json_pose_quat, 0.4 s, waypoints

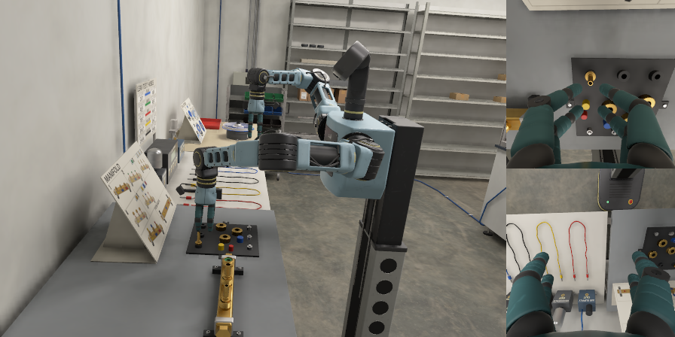R 363 -307 300, 0 0 -100, 0 100 0, 112, tips 19 -66 131, 19 66 131, -19 66 131, -19 -66 131. L 509 134 85, 0 0 -100, 2 -100 0, 23, tips 19 20 131, 19 -19 131, -19 -19 131, -19 19 131. Base. Camera 396 1271 639, -2 -95 -30, -100 0 7
{"right": {"position": [0.363, -0.307, 0.300], "rotation": [0.001, -0.001, -1.000, -0.001], "gripper": 0.112, "thumb": [0.019, -0.066, 0.131], "index": [0.019, 0.066, 0.131], "middle": [-0.019, 0.066, 0.131], "ring": [-0.019, -0.066, 0.131]}, "left": {"position": [0.509, 0.134, 0.085], "rotation": [0.002, 1.000, 0.012, 0.002], "gripper": 0.023, "thumb": [0.019, 0.020, 0.131], "index": [0.019, -0.019, 0.131], "middle": [-0.019, -0.019, 0.131], "ring": [-0.019, 0.019, 0.131]}, "base": [0.000, 0.000, 0.000]}

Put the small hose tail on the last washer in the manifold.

{"right": {"position": [0.363, -0.306, 0.300], "rotation": [0.001, -0.001, -1.000, 0.000]}, "left": {"position": [0.508, 0.135, 0.052], "gripper": 0.022, "ring": [-0.019, 0.018, 0.131]}}
